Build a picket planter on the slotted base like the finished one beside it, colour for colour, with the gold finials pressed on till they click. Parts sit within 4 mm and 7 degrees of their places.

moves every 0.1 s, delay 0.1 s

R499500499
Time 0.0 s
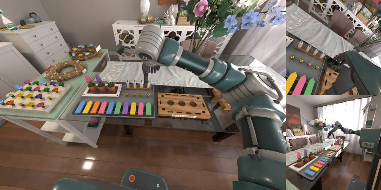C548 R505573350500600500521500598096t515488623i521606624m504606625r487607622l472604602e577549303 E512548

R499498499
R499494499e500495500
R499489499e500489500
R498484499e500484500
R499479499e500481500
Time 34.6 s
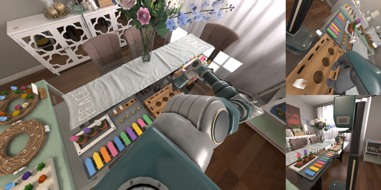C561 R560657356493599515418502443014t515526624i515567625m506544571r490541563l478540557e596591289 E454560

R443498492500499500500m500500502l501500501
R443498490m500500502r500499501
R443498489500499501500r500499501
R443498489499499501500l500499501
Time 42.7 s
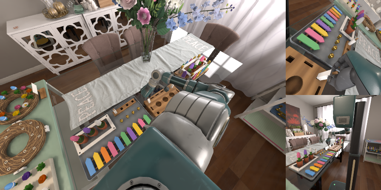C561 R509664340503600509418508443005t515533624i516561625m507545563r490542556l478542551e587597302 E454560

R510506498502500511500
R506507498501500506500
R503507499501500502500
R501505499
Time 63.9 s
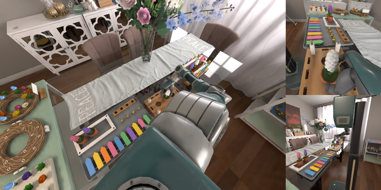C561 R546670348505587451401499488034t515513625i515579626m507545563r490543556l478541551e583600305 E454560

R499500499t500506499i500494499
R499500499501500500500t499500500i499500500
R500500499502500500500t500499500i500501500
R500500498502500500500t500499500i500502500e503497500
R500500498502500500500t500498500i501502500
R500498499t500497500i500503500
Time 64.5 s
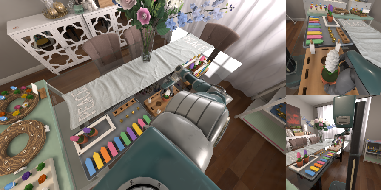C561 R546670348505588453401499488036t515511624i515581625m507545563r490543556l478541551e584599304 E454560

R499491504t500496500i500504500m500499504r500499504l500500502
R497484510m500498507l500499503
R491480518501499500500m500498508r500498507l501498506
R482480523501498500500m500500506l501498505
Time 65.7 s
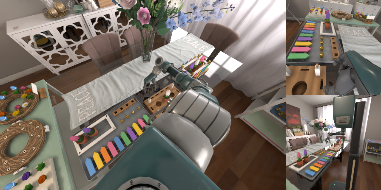C561 R507659354512588455403500475042t515508624i515586625m506543574r490541566l478539559e565605318 E454560

R446498479500495501500
R446498478500495500500
R447498476500495500500
R448498476501495501500
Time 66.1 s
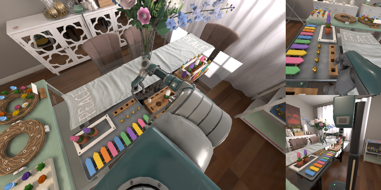C561 R484658346515588455406500467042t515508624i515586625m506543574r490540566l478539559e553611319 E454560

R448498475501495501500
R448499474500495500500
R449500472500495500500
R450500472500495500500
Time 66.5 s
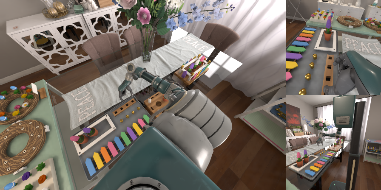C561 R463658336519588457408500460042t515508624i515586625m506543574r490540566l478539559e537616320 E454560

R450499471500495501500
R450499470500495501500
R451500469500495500500
R452500468500495500500
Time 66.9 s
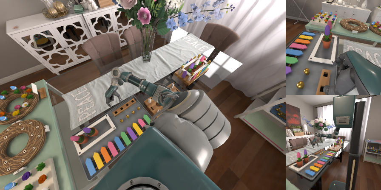C561 R445658326521588458411500454042t515508624i515586625m506543574r490540566l478539559e525618319 E454560

R453500466500495500500
R455501465501495500500
R456502463501495501500
R458502462500495501500
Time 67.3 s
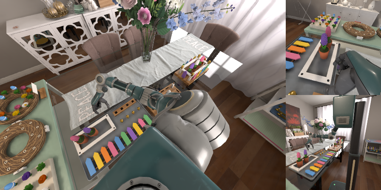C561 R423659310526588460415500447042t515508624i515586625m506543574r490540566l478539559e503618314 E454560

R464502462500495500500
R470502464500496500500
R479503466500497501500
R486503468500497501500
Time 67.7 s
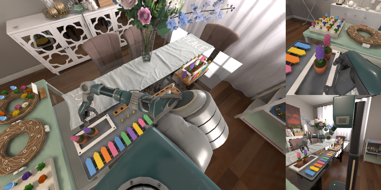C561 R409660296528588461419500441042t515508624i515586625m506543574r490540566l478539559e491616307 E454560

R495503472
R500503477500498500500
R502502486
hold
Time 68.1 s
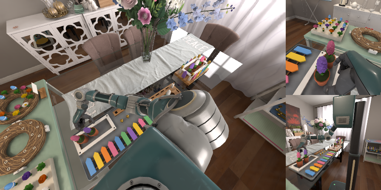C561 R407661285529588462421499438042t515508624i515586625m506543574r490540566l478539559e490618304 E454560

hold
hold
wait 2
R501500499
hold
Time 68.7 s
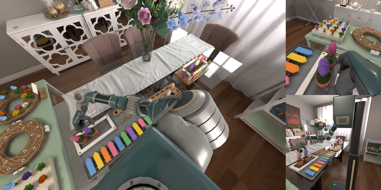C561 R407661285529588462421499438042t515508624i515586625m506543574r490540566l478539559e490618304 E454560

hold
hold
R503507495
R505514492
R507517490501500500500
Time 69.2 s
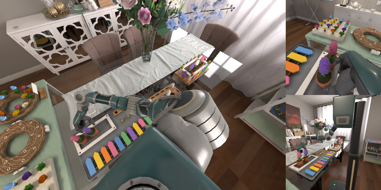C561 R408664284529588462421500438042t515508624i515586625m506543574r490540566l478539559e491619303 E454560

R506515491
R505513492
R503510494500500501500
R502506496
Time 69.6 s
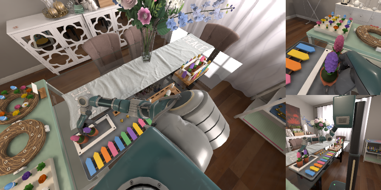C561 R410670281529588463421499438042t515508624i515586625m506543574r490540566l478539559e493621301 E454560

hold
hold
R500499499
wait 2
Rt500504500i500495500
hold
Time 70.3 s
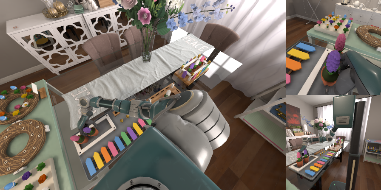C561 R410670281528588463421499438041t515508624i515585625m506543574r490540566l478539559e494622300 E454560

Rt500504500i500495500
Rt500504500i500495500
Ri499500500
Rt500499500i500499500
Rt500503500i500495500m500500499
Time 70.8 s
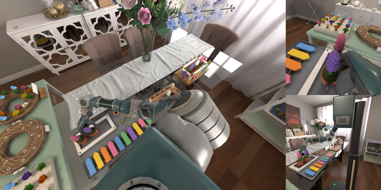C561 R410670281528588463421499438035t515512624i515582626m506543574r490540566l478539559e494622300 E454560

Rt500507499i501490499m500500497r500500497l501500498
Rt500511499i501488499
Rm500500497r500500497l501501497
R498494502t501513499i501488499m500500497r500500497
R494483506m500500497r500500497l501500498
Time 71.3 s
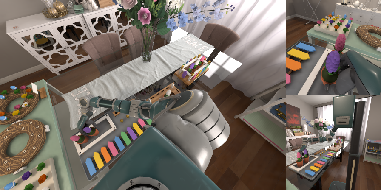C561 R410670281528588463421499438034t515513624i515579625m506544571r490540563l479540557e493621301 E454560

R501473511m500500497r500500497l500500498
R518469514m500500497r500500497l500500498
R536472517501500500500
R547478520i501487498m500500497r500501497l500501498e546500527
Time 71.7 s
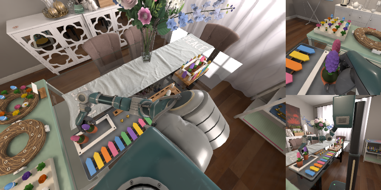C561 R414660286528589463421499438033t515513624i515579626m506544567r490540559l479540554e500622306 E454560

R551483521501500501500e550496528
R552487522m501500497l500501498e550496522
R552489521500499500500
R552490521501499500500m500501498r500501499l500501499
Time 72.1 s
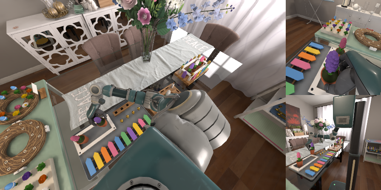C561 R435653295527590465421499438033t515513625i514579625m506544564r490541557l478541552e521621315 E454560

R553491521
R553492521
R553493522500499500500i502488499m500501500r499502499
R553493522501499500500
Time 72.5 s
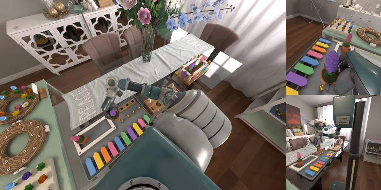C561 R457650305526590466422499438034t515513625i514579625m506545563r490542556l478542551e542616319 E454560

R553494522
R553495521501500500500
R553497522
R553498522501500500500e543474497
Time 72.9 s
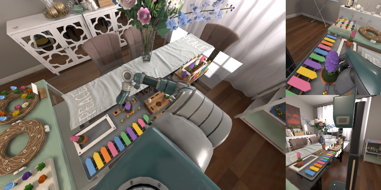C561 R479648314526591468422500438034t515513625i515579626m506545563r490543556l478542551e562606320 E454560

R552498522501499500500
R553499521501499500500
R553501522
R552503521501500501500
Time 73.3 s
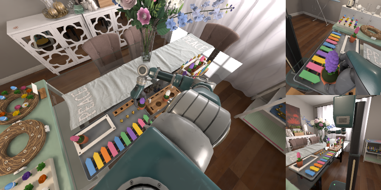C561 R501648324525592469422500437034t515513625i515579626m506545563r490543556l478542551e577594318 E454560

R549505520
R546508518501499500500
R539511516
R533513513
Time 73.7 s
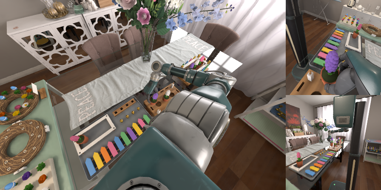C561 R518650332524592470422499437034t515513625i515579626m506545563r490543556l478542551e584587315 E454560

R524515509501500500500
R516517505
R508513502
R502506500
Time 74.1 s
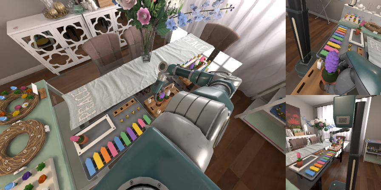C561 R530658337524593470422500437034t515513625i515579626m506545563r490543556l478542551e586587313 E454560

hold
hold
hold
hold
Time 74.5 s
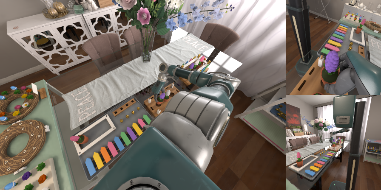C561 R530658337524593471423500437034t515513625i515579626m506545563r490543556l478542551e586587313 E454560

R499504498499500499500
R499508498499500498500
R499511497
R500512497500500499500t502513498i500488498
R501510496
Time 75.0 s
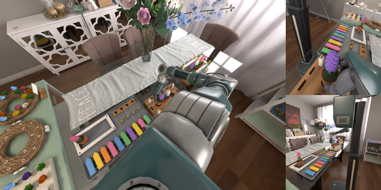C561 R530662336526592470423501437034t515513625i515579626m506545563r490543556l478542551e584590313 E454560

R502507497
R502506498499500499500
R500505499497500497500
R497506502495500496500
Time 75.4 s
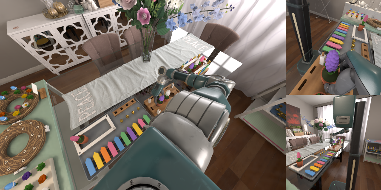C561 R531666336527591468423501437034t516513624i514579625m506545563r490543556l478542551e583592313 E454560

R496508504494500495500
R496509503
R498508501498500498500
R500504499t500512499i502487499
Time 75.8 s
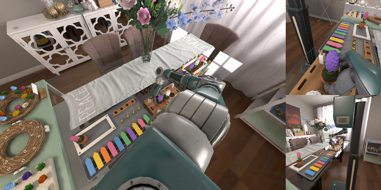C561 R530669337531587462423501437034t516514624i514579625m506545563r490543556l478542551e577596315 E454560

R500501498
hold
hold
R500500499501500501500t500506500i501494500
